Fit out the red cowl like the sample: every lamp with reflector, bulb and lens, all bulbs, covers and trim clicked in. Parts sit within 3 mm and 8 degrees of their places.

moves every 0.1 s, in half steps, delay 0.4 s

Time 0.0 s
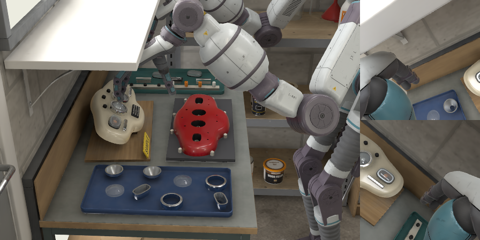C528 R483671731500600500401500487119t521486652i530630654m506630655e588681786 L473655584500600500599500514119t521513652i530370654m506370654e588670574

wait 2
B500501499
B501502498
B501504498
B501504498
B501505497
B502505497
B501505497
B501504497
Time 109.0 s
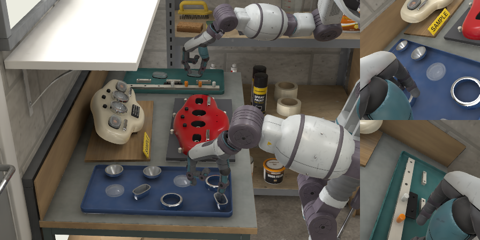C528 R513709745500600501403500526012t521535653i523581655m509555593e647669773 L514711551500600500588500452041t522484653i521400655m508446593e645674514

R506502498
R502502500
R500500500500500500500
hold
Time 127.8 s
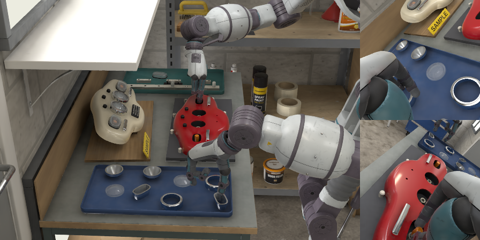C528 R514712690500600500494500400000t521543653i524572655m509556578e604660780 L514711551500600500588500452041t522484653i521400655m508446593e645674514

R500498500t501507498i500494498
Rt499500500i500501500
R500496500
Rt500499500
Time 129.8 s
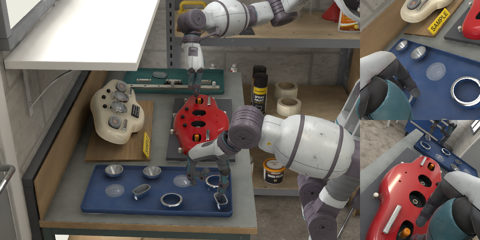C528 R511705692500600500494500400006t522539653i523577655m509554588e601658780 L514711551500600500588500452041t522484653i521400655m508446593e645674514

Re518556445
Re516556441
Re514554439
Re512552435
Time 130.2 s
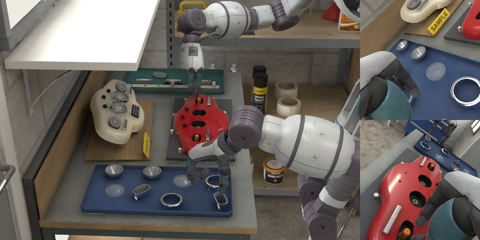C528 R511705692500600500494500400006t522540653i523577655m509554592e603663776 L514711551500600500588500452041t522484653i521400655m508446593e645674514

Re510550433
Re509546428
Re507544426
Re505538430
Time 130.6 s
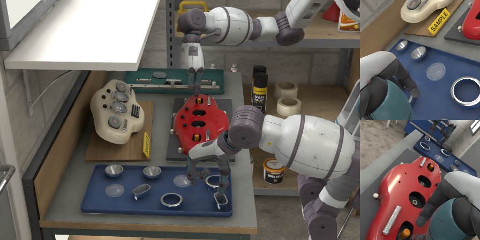C528 R511705692500600500493500400006t522540653i523577655m509555593e607675765 L514711551500600500588500452041t522484653i521400655m508446593e645674514

hold
hold
hold
hold
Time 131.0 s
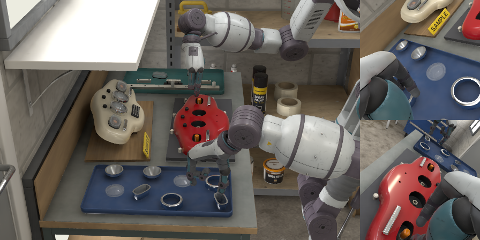C528 R511705692500600500493500400006t522540653i523577655m509555593e609685750 L514711551500600500588500452041t522484653i521400655m508446593e645674514

hold
R505496514500506500500t500498500i500501500
R512494533500514500500t500496500i500503500e528502508
R520490557500524500500e549500515
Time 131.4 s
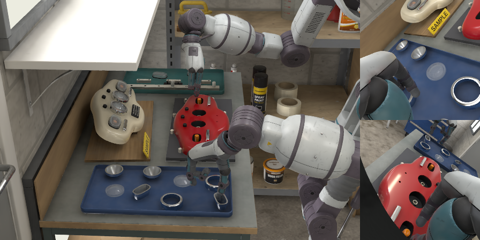C528 R511705691500600500493500400006t522540653i523577655m509555593e610687745 L514711551500600500588500452041t522484653i521400655m508446593e645674514

R527488574500532500500e563498520
R531486584500536500500t500499500e573494525
R532492586500538500500e575496519
R530494586502538500500e573494515
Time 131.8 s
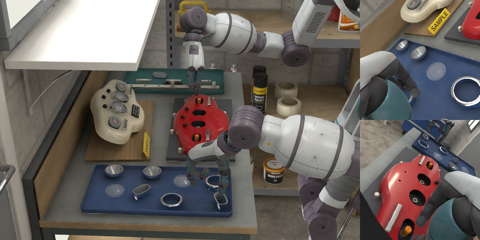C528 R512704695500600500489500401008t522538653i524578655m509555593e612687746 L514711551500600500588500452041t522484653i521400655m508446593e645674514

R530502586502538500500e572496509
R529510584500536500500e570496501
R529520580500536500500e569500493
R527528578502536500500e565500484
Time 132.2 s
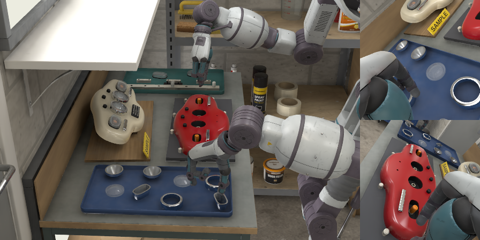C528 R518702711500600500465500406011t522536653i524580655m509555593e627687750 L514711551500600500588500452041t522484653i521400655m508446593e645674514

R527538572502534498500e559502480
R518532555502528500500
R514526535502518500500
R505514516502508500500
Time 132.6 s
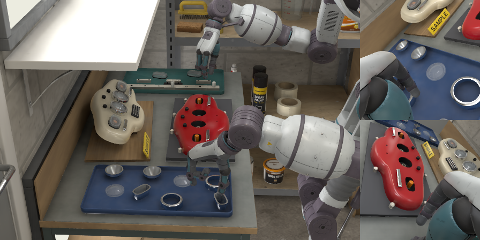C528 R524703729500600499441499419011t522536653i524580655m509555593e642686751 L514711551500600500588500452041t522484653i521400655m508446593e645674514

hold
hold
hold
R507504490
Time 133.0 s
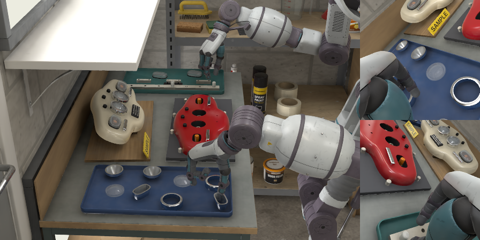C528 R529710741500600500426500433011t522536653i524580655m509555593e651687747 L514711551500600500588500452041t522484653i521400655m508446593e645674514

R511512483500502500500
R509520481
R507526486
R504528494
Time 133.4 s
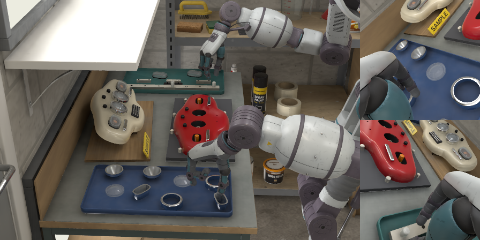C528 R529711741500600500425500433011t522536653i524580655m509555593e652687746 L514711551500600500588500452041t522484653i521400655m508446593e645674514

R502524498
R500512500
hold
hold
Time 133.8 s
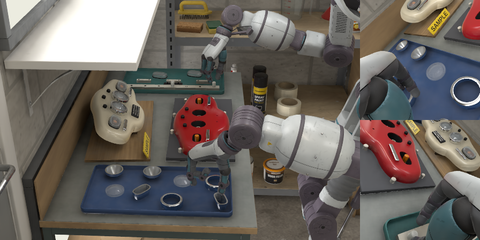C528 R531714738500600500425500434011t522536653i524580655m509555593e655687744 L514711551500600500588500452041t522484653i521400655m508446593e645674514

Rt500502500i500499500
Rt500505500i500495500
hold
Rt500505500i501495500
Rt500504500i501495500
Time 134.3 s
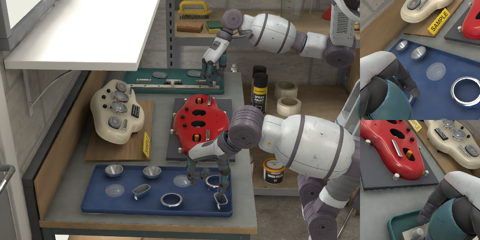C528 R531717738500600500425500434011t522536653i524580655m509555593e656687743 L514711551500600500588500452041t522484653i521400655m508446593e645674514

Rt500504500i501495500
Rt499500500i500499500
R500502500t500504498i500496498m500500499
Rt501509497i501492497m500499496
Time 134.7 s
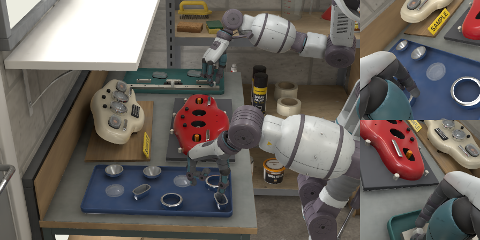C528 R531717738500600500425500434003t522541653i524574655m509555593e656687743 L514711551500600500588500452041t522484653i521400655m508446593e645674514

Rt501512496i501489496
Rt501511497i502490497m500500496
R500496500m500500496
R498492500m500500496
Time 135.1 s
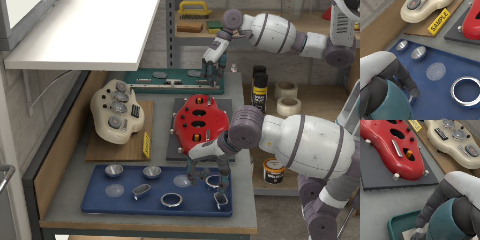C528 R531718738500600500425500434001t521542653i524572655m509555593e656687743 L514711551500600500588500452041t522484653i521400655m508446593e645674514

R498484500m500500496
R500480500m500500496e494500502
R500478500e494500502
R500478500m500500496e494500506
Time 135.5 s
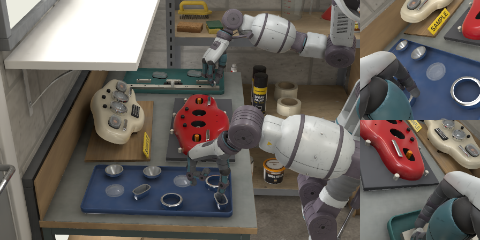C528 R531717738500600500425500434000t522544653i525572655m509554587e656687743 L514711551500600500588500452041t522484653i521400655m508446593e645674514

R500480500e495498508
R500486500e496498506
R500492500m500501498e498498502
hold
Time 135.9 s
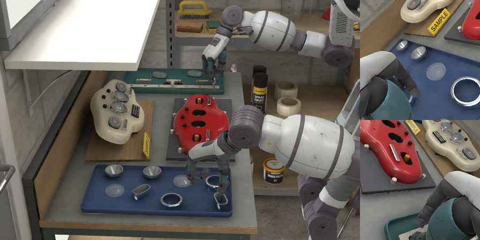C528 R531713738500600500425500434000t522544653i525572655m509554582e655687744 L514711551500600500588500452041t522484653i521400655m508446593e645674514

hold
hold
R497492484
R493482461
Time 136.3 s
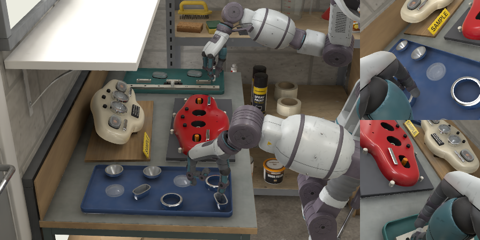C528 R531711738500600500425500434000t522544653i525572655m509555579e654687745 L514711551500600500588500452041t522484653i521400655m508446593e645674514

R484474433502500498500e475514482
R480470412e466518476
R479470400e460520469
R479476394e458522463
R477484392500498498500e457522457
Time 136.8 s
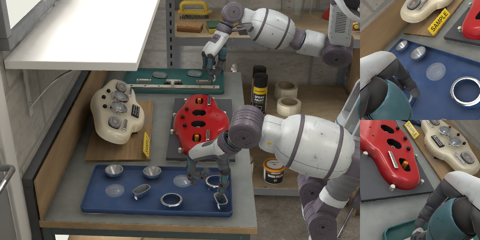C528 R530708733500600500425501434000t522544653i525572655m509555578e652688743 L514711551500600500588500452041t522484653i521400655m508446593e645674514

R477490392e455522451
R477494392e457520447
R479502390502500498500e460522443
R475498390e456518441
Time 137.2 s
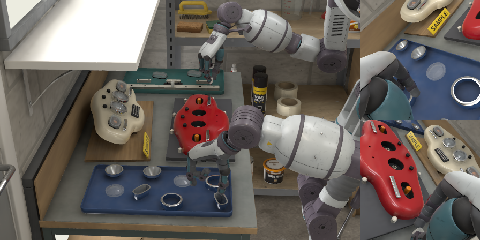C528 R526703715501600502425502434000t522544653i525572655m509555578e645692738 L514711551500600500588500452041t522484653i521400655m508446593e645674514

R477498390e458516439
R477498390t502510497e454508465
R479500390500500500500e451504483
R477504392500500500500e444498496
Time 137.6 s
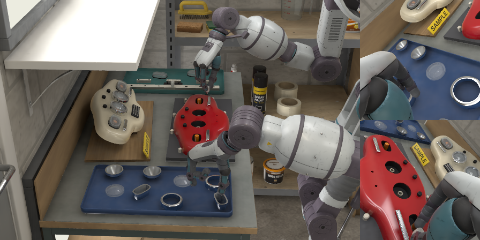C528 R521702692503600503425504434000t522544653i525572655m509555578e636696727 L514711551500600500588499452041t522484653i521400655m508446593e645674514

R479512394e447498490
R480516406500500500500e453496489
R485520423e460494501
R489526453e479494509
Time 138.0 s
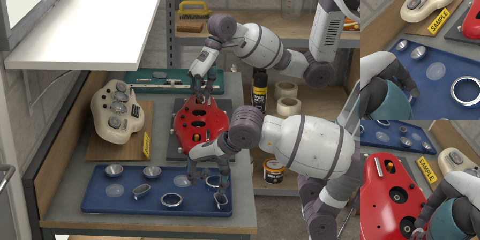C528 R516702666503600504425505434000t522544653i525572655m509555578e623698718 L514711551500600500588500452041t522484653i521400655m508446593e645674514

R495532482498498500500
R500522498
R502508500498500500500
hold
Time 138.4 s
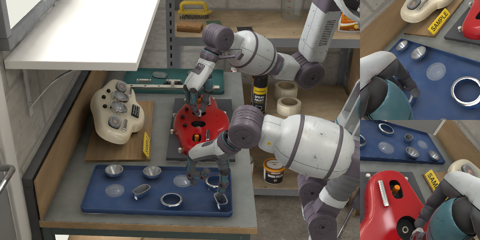C528 R512705648504600505425506434000t522544653i525572655m509555578e614697718 L514711551500600500588500452041t522484653i521400655m508446593e645674514

R500500500
hold
R498506502498500502500
R498510502496500504500
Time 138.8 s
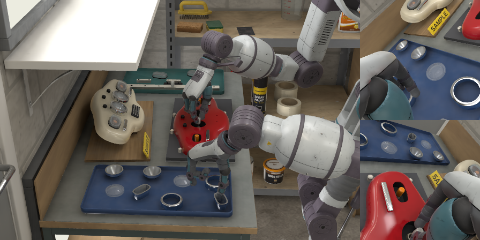C528 R512709647504600505425506434000t522544653i525572655m509555578e615697718 L514711551500600500588500452041t522484653i521400655m508446593e645674514

R500510502
R500508502
R500508500
R500512500
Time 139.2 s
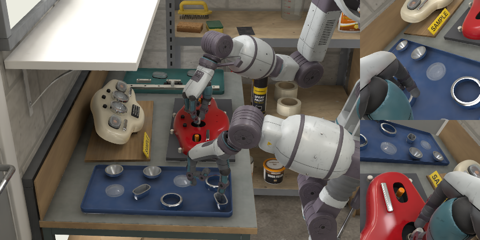C528 R512709646504600504425505434000t522544653i525572655m509555578e616697718 L514711551500600500588500452041t522484653i521400655m508446593e645674514

hold
hold
hold
R500500500t501507498i500493498
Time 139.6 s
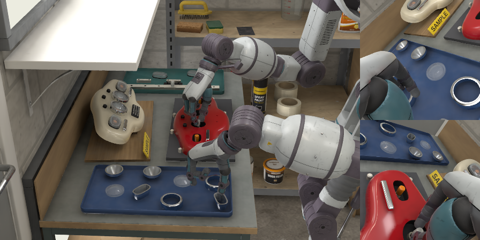C528 R512712647503600502425503434000t522544653i525572655m509555578e617698719 L514711551500600500588500452041t522484653i521400655m508446593e645674514

R500498500t500502499i500498499
R500496500t500499500i501500500
Ri501501500
Rt500499500i500501500
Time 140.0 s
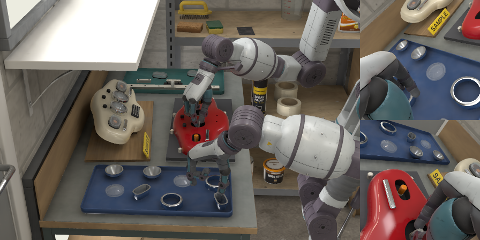C528 R512712647503600502425503434000t522545652i525571654m509555578e618698719 L514711551500600500588500452041t522484653i521400655m508446593e645674514

R500496500t500499500
R500490500t500498500i499502500
R500482500t500499500m500500501
R500478500t500499500i500503500m500500502
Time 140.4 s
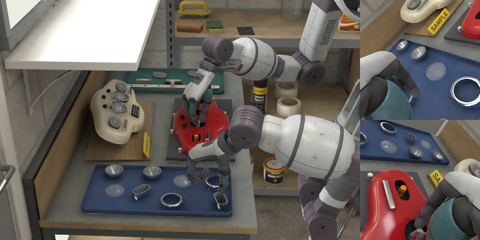C528 R512712647503600502425503434000t522543653i525572655m509555578e618698719 L514711551500600500588500452041t522484653i521400655m508446593e645674514

R498476502t499498500i499502500m500499509
R495478510i499502500m500499506
R491484517m500497506
R493492514m500498505
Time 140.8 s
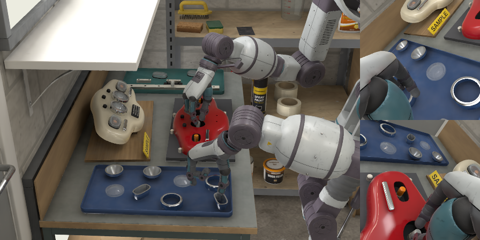C528 R512710647503600502425503434003t522541653i524574655m509555579e617697719 L514711551500600500588500452041t522484653i521400655m508446593e645674514

hold
Rt500500501
Rm500501502
R498498504500502500500t500497500i499503500
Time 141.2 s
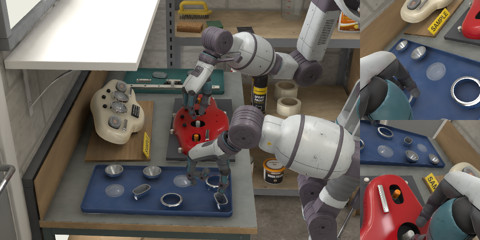C528 R511706649502600502425503434005t521540653i524576655m509554586e614697720 L514711551500600500588500452041t522484653i521400655m508446593e645674514

R495498520500504500500t500496500i499504500m500501502
R491496540500508500500m500501502
R486494565500512502500m500501501
R480490589500516502500e518494535
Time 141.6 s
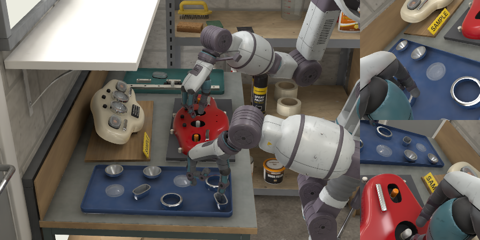C528 R510705649503600502425503434005t521539653i524577655m509553591e614697720 L514711551500600500588500452041t522484653i521400655m508446593e645674514

R477490603500518500500e518492537
R477490605498518500500
R477492607500518502500
R477496607500520500500
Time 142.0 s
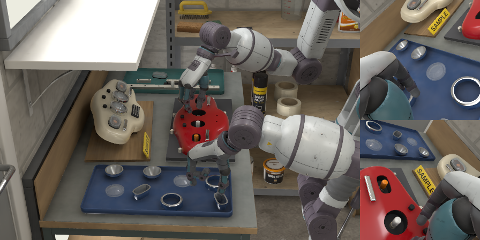C528 R507704662502600502420503440011t521536653i523580655m509554593e616696726 L514711551500600500588500452041t522484653i521400655m508446593e645674514

R477498607500520500500
R477498605502520502500e512490531
R477500607502520502500e512492527
R475502607500520502500e508490527
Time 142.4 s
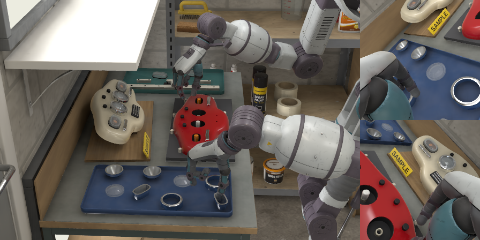C528 R503702684502600501412502452011t521536653i523580655m509554593e620693734 L514711551500600500588500452041t522484653i521400655m508446593e645674514

R475506607500520502500e508488527
R477512605502522502500e509490523
R477520603502520500500e507492520
R477524603502518500500e505492518
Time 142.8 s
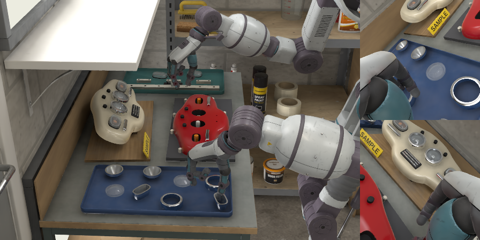C528 R498702704501600500407501463011t521536653i523580655m509554593e622692739 L514711551500600500588500452041t522484653i521400655m508446593e645674514

R477524599502518502500
R480528591502518502500
R485526569502514502500
R491518547502508502500
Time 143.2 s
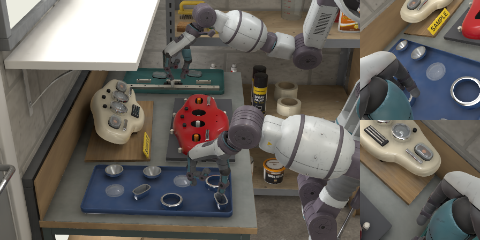C528 R493705728501600500402501478011t521536653i523580655m509554593e623689746 L514711551500600500588500452041t522484653i521400655m508446593e645674514

R497508522502504500500
hold
hold
hold
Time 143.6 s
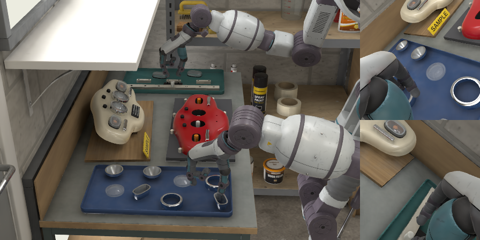C528 R489710743500600500401500488011t521536653i523580655m509554593e623688748 L514711551500600500588500452041t522484653i521400655m508446593e645674514

R499508490
R499514482
R499522482
R499526490
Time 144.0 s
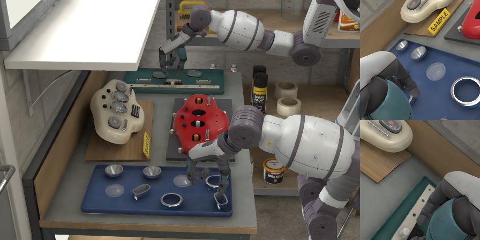C528 R489710745500600501401500489011t521536653i523580655m509554593e623688748 L514711551500600500588500452041t522484653i521400655m508446593e645674514

R500528494
R500524498
hold
R500504500
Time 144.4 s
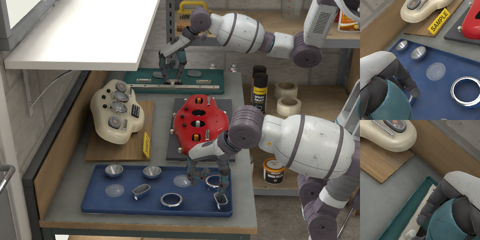C528 R489714742500600501401500489011t521536653i523580655m509554593e624688746 L514711551500600500588500452041t522484653i521400655m508446593e645674514

hold
hold
Rt500504500i500497500
Rt500506500i500496500
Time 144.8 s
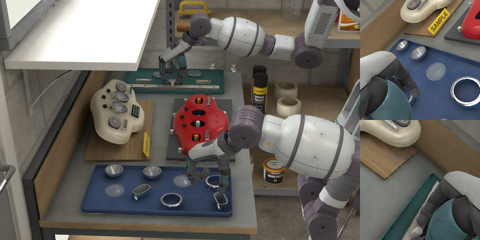C528 R489718741500600501401500489011t521536653i523580655m509554593e625689745 L514711551500600500588500452041t522484653i521400655m508446593e645674514

Ri500496500
Rt500505500i500495500
Rt500504500
Rt500504500i501495500
Rt500502499i500498499
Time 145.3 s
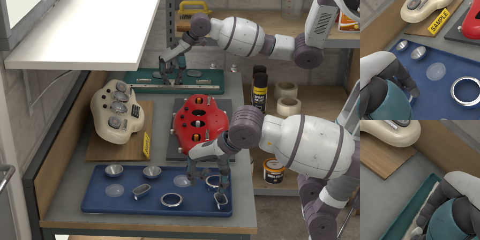C528 R489718741500600501401500489006t521540653i523578655m509554593e625689745 L514711551500600500588500452041t522484653i521400655m508446593e645674514

Rt501506498i501494498m500500498
Rt501511496i501490496m500499496
Ri502489497
R500498500t501511497m500500496
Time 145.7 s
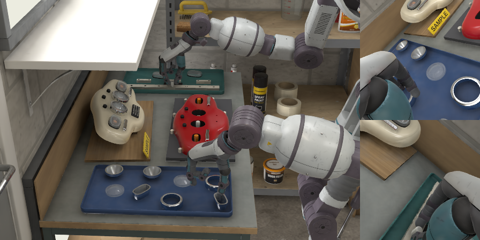C528 R489717741500600501401500489001t521543654i524574655m509554593e625689745 L514711551500600500588500452041t522484653i521400655m508446593e645674514

R500494500m500500496
R500488500m500500496
R500484500m500500496
R500480500
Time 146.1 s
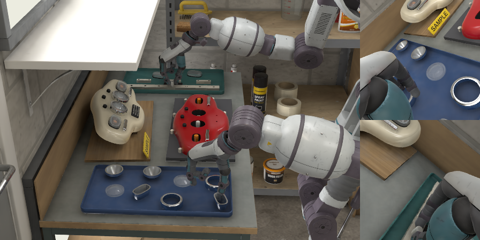C528 R489717741500600501401500489000t521544653i524573655m509553588e625689745 L514711551500600500588500452041t522484653i521400655m508446593e645674514

R500476500m500500496
R500478500
R500484500
R500490500m500501498
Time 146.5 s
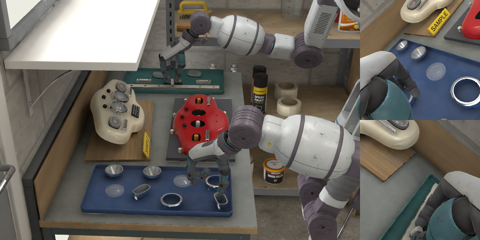C528 R489715741500600501401500489000t521544653i524573655m509554584e624689746 L514711551500600500588500452041t522484653i521400655m508446593e645674514

hold
hold
Rt502510497m500501499
hold
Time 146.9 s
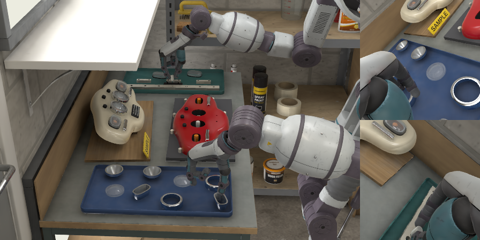C528 R489711741500600501401500489000t521544653i524573655m509554580e623688747 L514711551500600500588500452041t522484653i521400655m508446593e645674514

R503496492
R508488476e503506486
R515478455500500502500e507512478
R523468431e512514471
R530468414500500502500e514516465
